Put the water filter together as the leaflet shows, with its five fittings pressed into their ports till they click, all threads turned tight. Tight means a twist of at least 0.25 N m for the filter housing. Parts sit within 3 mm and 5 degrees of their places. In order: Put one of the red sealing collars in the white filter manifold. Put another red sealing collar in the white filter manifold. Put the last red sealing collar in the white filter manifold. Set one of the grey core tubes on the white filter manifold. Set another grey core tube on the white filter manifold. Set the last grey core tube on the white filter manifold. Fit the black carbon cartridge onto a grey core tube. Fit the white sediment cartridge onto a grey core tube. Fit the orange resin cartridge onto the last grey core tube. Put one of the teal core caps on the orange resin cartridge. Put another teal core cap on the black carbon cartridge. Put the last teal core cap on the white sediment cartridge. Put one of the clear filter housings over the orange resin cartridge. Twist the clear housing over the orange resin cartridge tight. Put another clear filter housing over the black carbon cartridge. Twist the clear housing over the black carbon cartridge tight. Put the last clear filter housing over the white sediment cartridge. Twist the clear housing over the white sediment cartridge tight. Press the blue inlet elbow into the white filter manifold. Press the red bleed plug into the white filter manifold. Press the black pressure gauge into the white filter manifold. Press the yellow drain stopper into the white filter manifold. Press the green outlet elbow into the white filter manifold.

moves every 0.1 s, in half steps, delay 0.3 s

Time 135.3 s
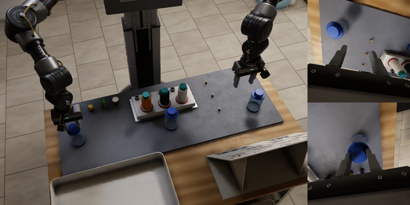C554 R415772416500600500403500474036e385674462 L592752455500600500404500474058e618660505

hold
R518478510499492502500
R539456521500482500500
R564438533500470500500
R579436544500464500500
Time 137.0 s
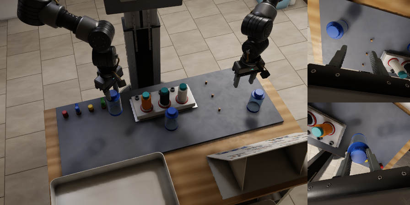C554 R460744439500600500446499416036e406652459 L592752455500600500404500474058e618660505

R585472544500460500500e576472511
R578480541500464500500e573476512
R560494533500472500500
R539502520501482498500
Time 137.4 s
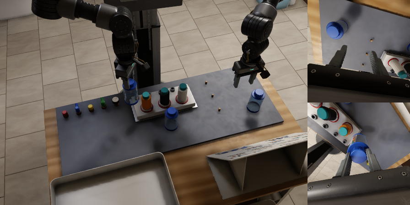C554 R479736449500600500474500403036e424645460 L592752455500600500404500474058e618660505

R516508509500490500500
R504504502
R498500499500500500500
hold
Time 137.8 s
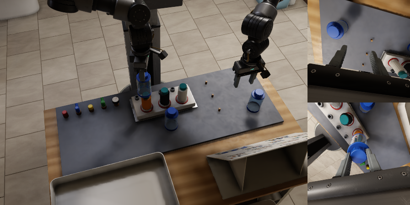C554 R490735454500600500491500400036e432644461 L592752455500600500404500474058e618660505

hold
R501520503
R499542502
R497558501
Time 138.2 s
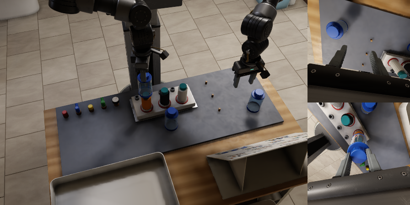C554 R490735454500600500491500400036e432644461 L592752455500600500404500474058e618660505

R498560499
R500560500
R500560500
R500558500
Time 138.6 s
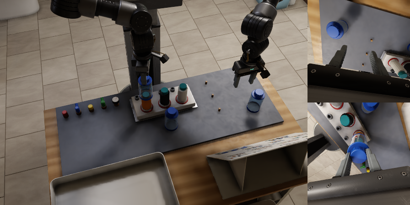C554 R490743455500600500491500400036e434651459 L592752455500600500404500474058e618660505

R499554502
R499542502
R500528500
R500514500
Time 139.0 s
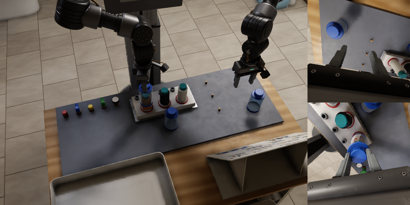C554 R490755454500600500491500400036e435659457 L592752455500600500404500474058e618660505

hold
hold
R501500503500508500504
R501500503500520500500
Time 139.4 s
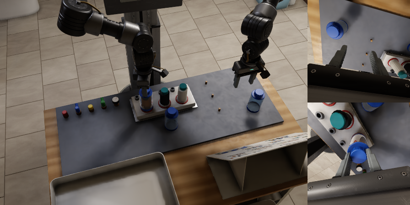C554 R490760454500600500491500400036e436662456 L592752455500600500404500474058e618660505

R501500503500554500500
R501500503500588500500
R501500503498610499500e493518497
R501500503498616499500
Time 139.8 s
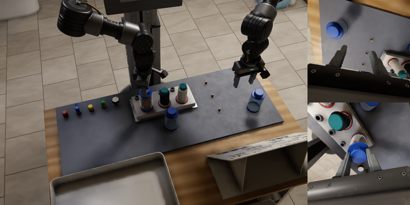C554 R490760454500600500483500402037e435662456 L592752455500600500404500474058e618660505

R501500503498618499500e496514498
R499500502500618500500e503500499
R499500502500616500500
R501500503500616500500e502498501
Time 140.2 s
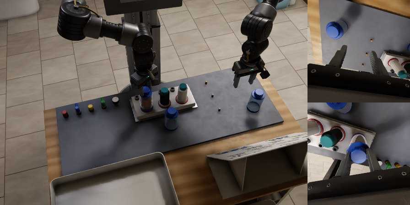C554 R490760454500600500423500437037e434666456 L592752455500600500404500474058e618661506

R499500502500616500500e504498502
R499500502500616500500
R499500502500614500500e502496501
R499500502500614500500
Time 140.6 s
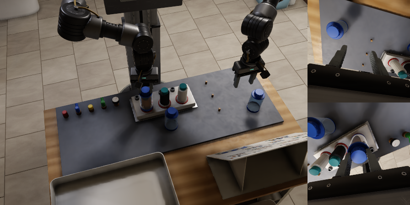C554 R490760454500600500400500510037e434667455 L592752455500600500404500474058e618660505

R499500502500614500500e500504500
R499500502500616500500e502498501
R499500502500618500500
R499500502500616500500e500502500
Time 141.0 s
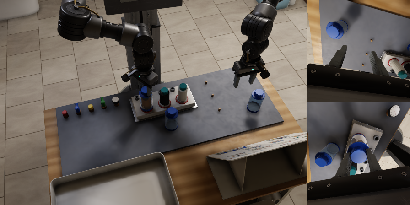C554 R490760454500600500435500576037e434666456 L592752455500600500404500474058e618660505

R499500502500616500500e502496501
R499500502500614500500
R499500502500614500500e498512499
R499500502500612500500
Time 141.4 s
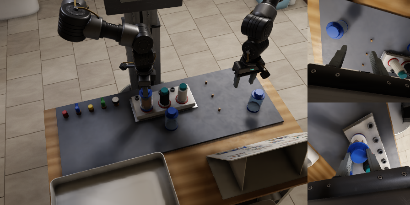C554 R490761454500600500507500600037e434667455 L592752455500600500404500474058e618660506

R499500502500596500500e502500501
R499500502500574500500e504490500
R501500503500542500500
hold
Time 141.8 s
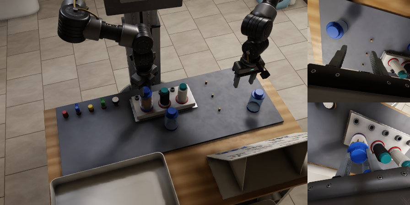C554 R490761454500600500573500568037e433668455 L592752455500600500404500474058e618661506

R499500502500504500500
hold
hold
R501500503500490500510
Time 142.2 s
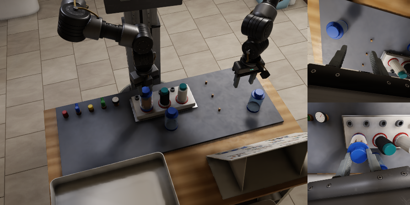C554 R490761454500600500588500547037e434667455 L592752455500600500404500474058e618660505

R501500503500474500500
R501500503500438500500
R502500501500406500500
R500498500500386500500e511474505
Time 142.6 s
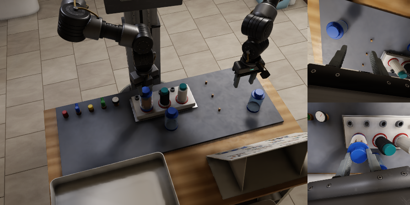C554 R490761454500600500585500552039e434667455 L592752455500600500404500474058e618660505

R500500500500382500500
R500500500500378500500
R500500500500378500500e512474507
R498498499500380500500
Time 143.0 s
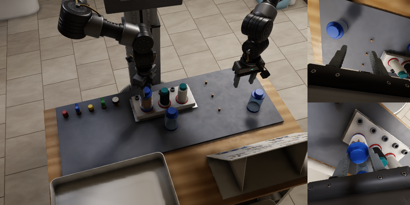C554 R490761455500600500542500591047e435664456 L592752455500600500404500474058e618660505

R500498500500380500500
R500498500500382500500e514472508
R500500500500382500500
R500500500500380500500
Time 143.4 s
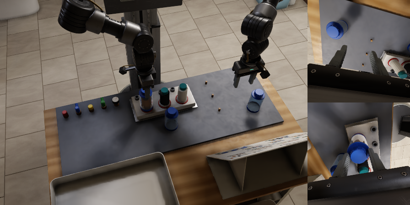C554 R490761455500600500454500589047e438658457 L592752455500600500404500474058e618660505

R500500500500380500500e516474509
R500500500500380500500
R500498500500380500500e503490503
R499500502500378500500
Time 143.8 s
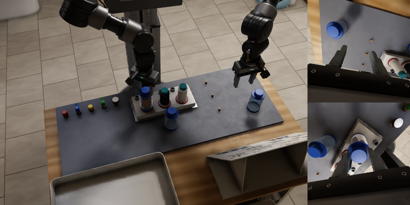C554 R490761455500600500408500538047e440655459 L592752455500600500404500474058e618660505

R498500499500380500500e495504498
R498500499500380500500
R500500500500380500500e495506498
R499500502500378500500
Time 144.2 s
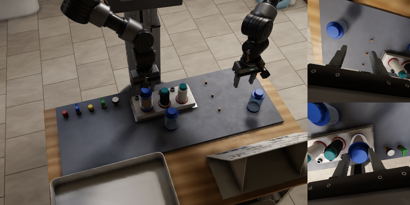C554 R490761455500600500408500460047e442652460 L592752455500600500404500474058e618660505

R500500500500378500500e496502498
R500498500500380500500e500498500
R500500500502382501500e497504497
R500500500502382501500e498502499
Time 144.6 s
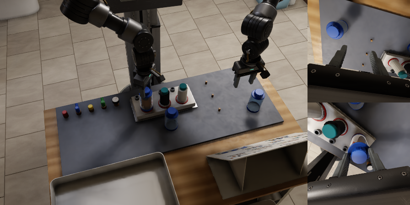C554 R490761455500600499476499403047e442652460 L592752455500600500404500474058e618660505

R500500500500380500500
R500500500500380500500e498500499
R499498502500384500485
R500500500500408500500
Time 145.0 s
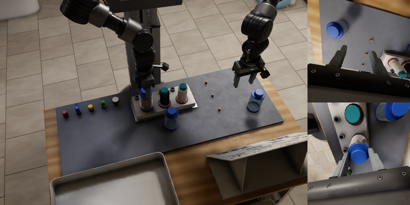C554 R490761454500600500552500415047e442652460 L592752455500600500404500474058e618660505

R499500502500440500500
R500500500500478500500
R500500500500510500500
R500500500500554500494
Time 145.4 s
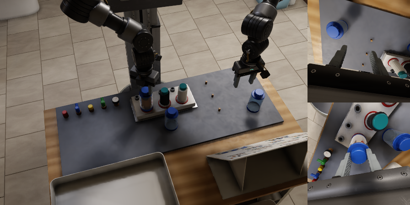C554 R490761455500600500592500461037e442651460 L592752455500600500404500474058e618660505

R500500500500592500500
R500500500500614500500
R500500500500618500500
R500500500500618500500
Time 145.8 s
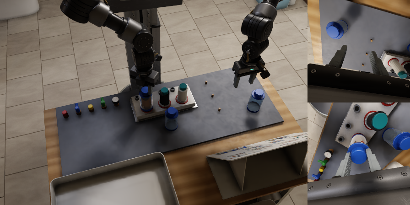C554 R490761455500600500583500444036e442651460 L592752455500600500404500474058e618660505

R500500500500618500500e486522492
R499500502500620500500
R499500502498620499500
R499500502498618499500
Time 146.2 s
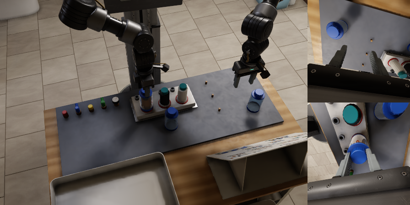C554 R490761454500600500510500401036e438658457 L592752455500600500404500474058e618659505

R499500502498618499500
R499500502498618499500e491520496
R499500502498620499500
R500500504500618500500
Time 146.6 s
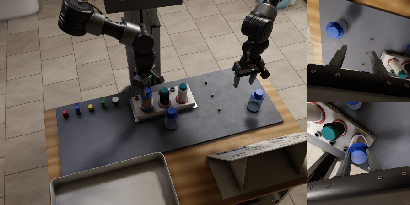C554 R490761454500600500436500423036e436663456 L592752455500600500404500474058e618659505

R500500504500618500500
R500500504500618500500e500504500
R500500504500618500500
R502500505500620500500e502498501
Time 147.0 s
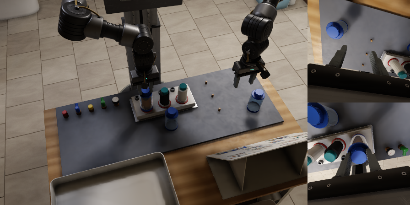C554 R490761454500600500400500492036e434667455 L592752455500600500404500474058e618660505

R503500503500620500500e504496502
R503500503500620500500
R503500503500620500500e503498499
R503500503500618500500e503498499
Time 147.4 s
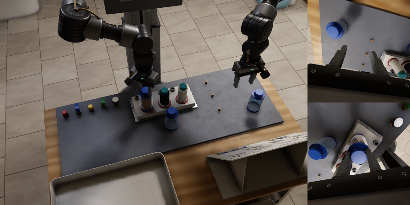C554 R489761454500600500419500558036e434667455 L592752455500600500404500474058e618660505

R503500503500618500500
R504500502500618500500e502498501
R504500502500618500500
R504500502498620499500e500504500
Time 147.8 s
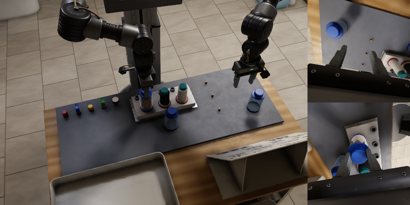C554 R489761454500600500494500600036e434667455 L592752455500600500404500474058e618659505

R504500502498618499500
R504500500498598499500e502498501
R504500500498574499500e504492502
R503500499498542499500
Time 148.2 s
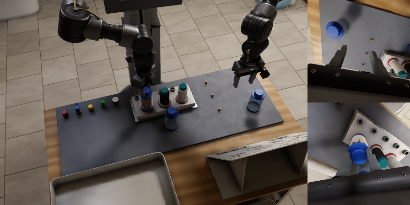C554 R489761455500600501567500574036e434669455 L592752455500600500404500474058e618659505

hold
R503500499
hold
hold
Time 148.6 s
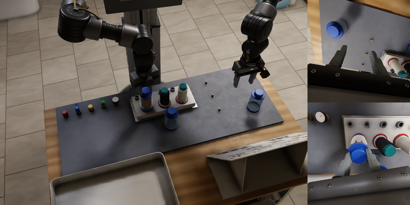C554 R489761455500600501588500547036e434668455 L592752455500600500404500474058e618660505

R503500499500490500510
R503500499500474500500
R503500499500438500500
R500500500498406499500e509476504
R499500502498386499500
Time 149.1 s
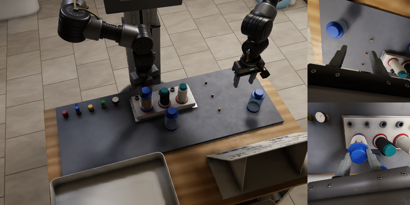C554 R490761455500600501587500550045e434668455 L592752455500600500404500474058e618660505

R499498502500380500500
R499500502500380500500
R501498498500378500500e512472507
R498500499500378500500
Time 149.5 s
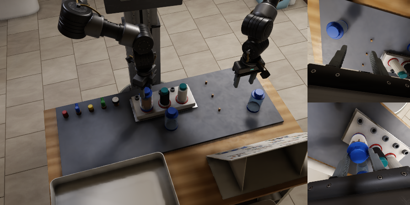C554 R490761455500600500533500594046e436663456 L592752455500600500404500474058e618660505

R500500500500378500500
R499500502500380500500e516472509
R500498500500382500500
R500498500500382500500
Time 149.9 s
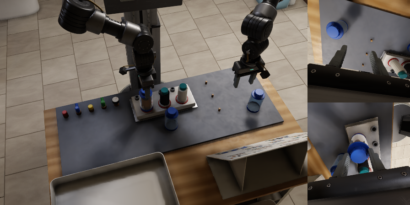C554 R490761454500600500454500589046e438659457 L592752455500600500404500474058e618660505

R500498500500380500500
R500500500500380500500
R500500500500380500500e507488503
R500500500500380500500
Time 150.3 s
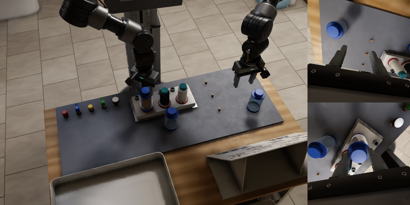C554 R490761455500600500404500529046e441654459 L592752455500600500404500474058e618660505

R500500500500380500500e496502498
R498500499500380500500
R499500502500380500500e495506498
R500500500500380500500
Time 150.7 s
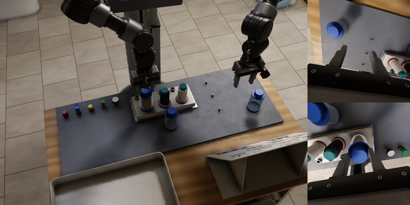C554 R490761454500600500413500451046e442652460 L592752455500600500404500474058e618660505

R499500502500380500500e498502499
R500500500500380500500
R500500500500382500500e495504498
R498500499500382500500e496504498
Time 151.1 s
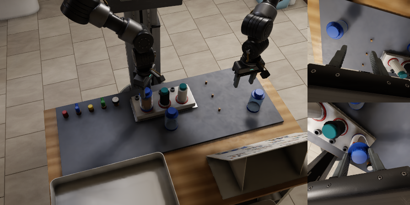C554 R490761455500600500475500403046e442652460 L592752455500600500404500474058e618660505

R500500500500380500500e493506495
R498500499502378501500e498502499
R500498500502386501485
R499500502500410500500
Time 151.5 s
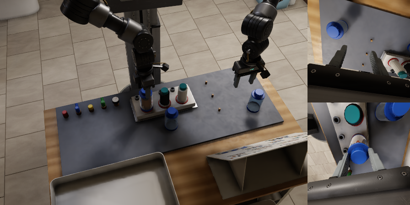C554 R490761454500600500552500415046e442652459 L592752455500600500404500474058e618660505

R502498501500440500500
R500500500500476500500
R502500501500510500500
R502500501500554500500
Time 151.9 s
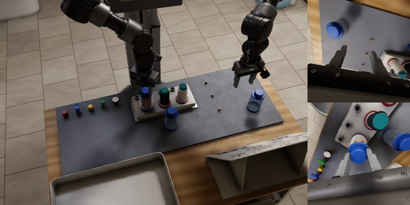C554 R490761454500600500592500461037e442651460 L592752455500600500404500474058e618660505

R502500501500592500494
R502500501500614500500
R500500500500620500500
R500500500500620500500e486522492
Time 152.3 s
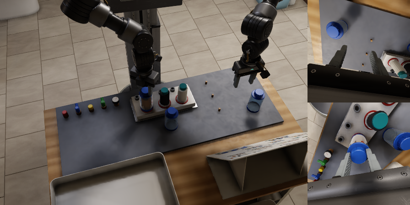C554 R490761454500600500584500445037e442652460 L592752455500600500404500474058e618660505

R500500500498620499500
R500500500498620499500
R502500501498620499500
R501500503498620499500
